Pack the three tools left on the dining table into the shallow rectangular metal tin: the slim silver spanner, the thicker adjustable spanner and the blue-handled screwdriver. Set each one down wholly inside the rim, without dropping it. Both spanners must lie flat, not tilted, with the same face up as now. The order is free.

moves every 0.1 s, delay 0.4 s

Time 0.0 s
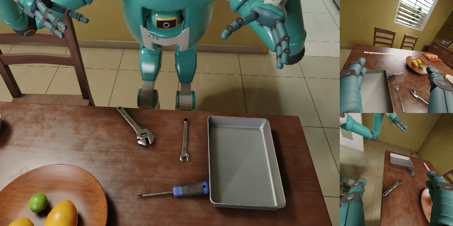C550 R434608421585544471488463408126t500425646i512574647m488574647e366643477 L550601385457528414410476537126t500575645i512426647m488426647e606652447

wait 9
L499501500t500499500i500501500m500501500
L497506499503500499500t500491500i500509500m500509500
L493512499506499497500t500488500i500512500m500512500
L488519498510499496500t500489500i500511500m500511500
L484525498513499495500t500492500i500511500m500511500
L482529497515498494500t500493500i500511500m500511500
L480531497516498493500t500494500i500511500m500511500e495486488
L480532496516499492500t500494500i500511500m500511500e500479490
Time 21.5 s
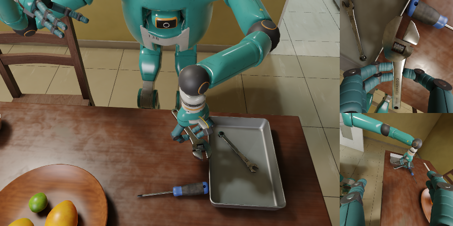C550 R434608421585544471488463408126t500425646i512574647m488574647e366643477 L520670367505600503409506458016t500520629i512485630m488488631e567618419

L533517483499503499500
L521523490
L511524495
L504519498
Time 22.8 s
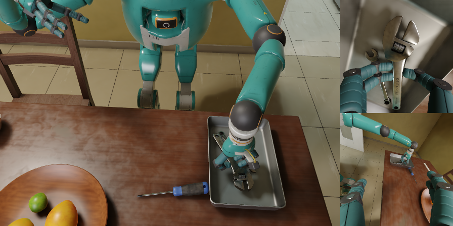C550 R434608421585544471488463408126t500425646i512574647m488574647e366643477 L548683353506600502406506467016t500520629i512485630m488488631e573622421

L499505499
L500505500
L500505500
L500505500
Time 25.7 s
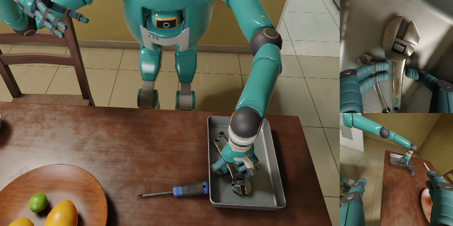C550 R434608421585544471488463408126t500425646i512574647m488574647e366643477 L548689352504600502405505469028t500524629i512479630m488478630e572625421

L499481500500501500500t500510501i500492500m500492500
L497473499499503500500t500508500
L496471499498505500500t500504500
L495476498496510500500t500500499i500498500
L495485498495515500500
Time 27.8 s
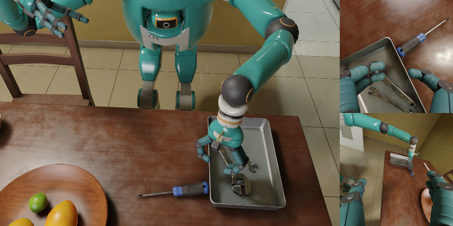C550 R434608421585544471488463408126t500425646i512574647m488574647e366643477 L532669343488594468418509556044t500531629i512470631m488470630e582618423

L489501493493517501500
L488501493493518500500
L488502493494517500500
L489503494494517500500
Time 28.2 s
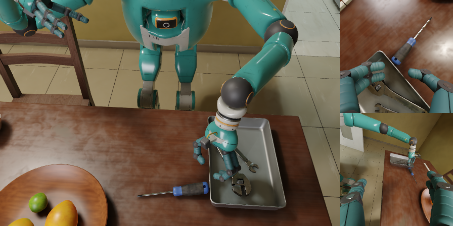C550 R434608421585544471488463408126t500425646i512574647m488574647e366643477 L527669340478590463436515575044t500531629i512470631m488470630e582620423

L490504494493518501500
L490505494493518501500
L491507494493516500500
L492508495494515500500
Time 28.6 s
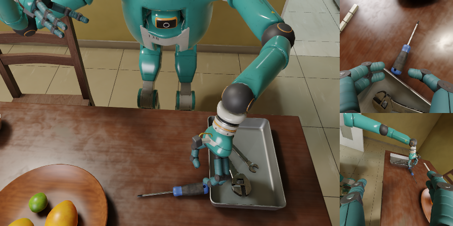C550 R434608421585544471488463408126t500425646i512574647m488574647e366643477 L521670337468587462457523588044t500531629i512470631m488470630e580623423

L494510496495512500500
L496510497496508500500
L497510499498505500500
L499510499
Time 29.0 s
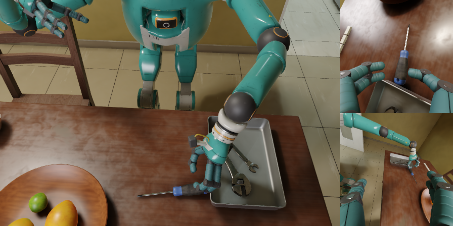C550 R434608421585544471488463408126t500425646i512574647m488574647e366643477 L517672334458582463481532593044t500531629i512470631m488470630e578626422

L500507499
hold
hold
hold
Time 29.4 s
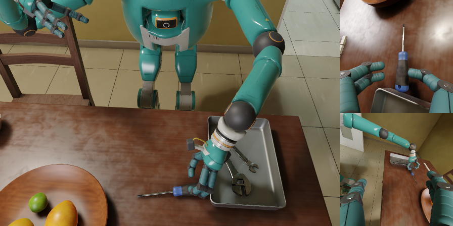C550 R434608421585544471488463408126t500425646i512574647m488574647e366643477 L515677334453581464491536593044t500531629i512470631m488470630e575629422

L500502499
L500504497501500500500
L499504497
L499504498
L500505499
L500506500
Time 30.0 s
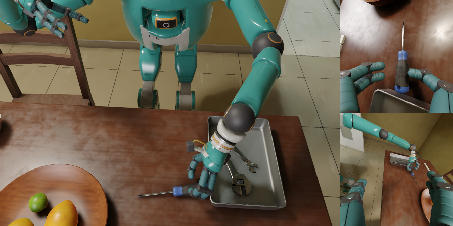C550 R434608421585544471488463408126t500425646i512574647m488574647e366643477 L515678333453581464491536593044t500531629i512470631m488470630e574630422

L500506500
L500506500
L500507500
L500500500t500501501
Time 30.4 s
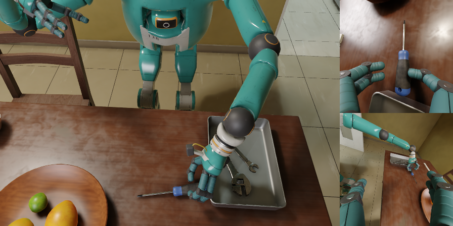C550 R434608421585544471488463408126t500425646i512574647m488574647e366643477 L515680332453581465491535593044t500531629i512470631m488470630e572631422

L501498499t500501502
Lt500501502
hold
hold
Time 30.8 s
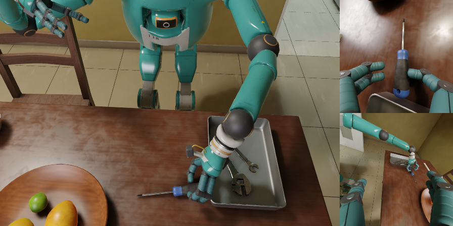C550 R434608421585544471488463408126t500425646i512574647m488574647e366643477 L514682333453581465491535593043t500530628i512470631m488470630e572631422

hold
L499501500t500500499
L499501501500501501500
L499502502
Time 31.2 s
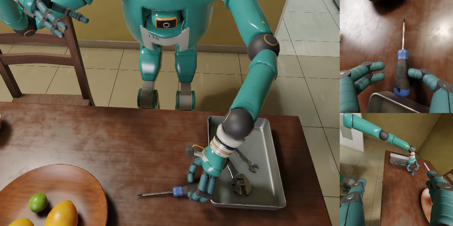C550 R434608421585544471488463408126t500425646i512574647m488574647e366643477 L515681332453581465491535593044t500531630i512470631m488470630e572631422

L500504501
L500505500
L499506500
L499506500
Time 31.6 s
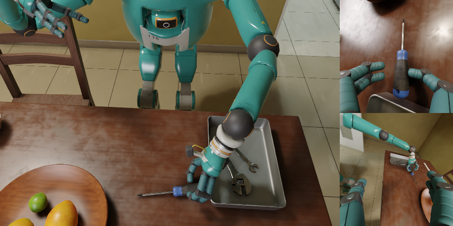C550 R434608421585544471488463408126t500425646i512574647m488574647e366643477 L514682333452581465492535593044t500531629i512470631m488470630e572631422

L500506500
L501506500
L501506500
L500505500
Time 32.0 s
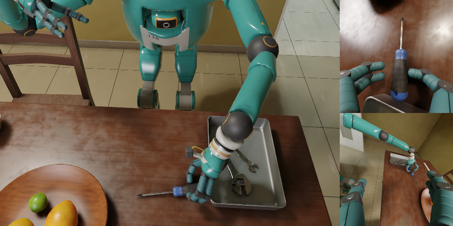C550 R434608421585544471488463408126t500425646i512574647m488574647e366643477 L514684333452581465492535593044t500531629i512470631m488470630e572633422

L500500500
Lt500500501
hold
hold
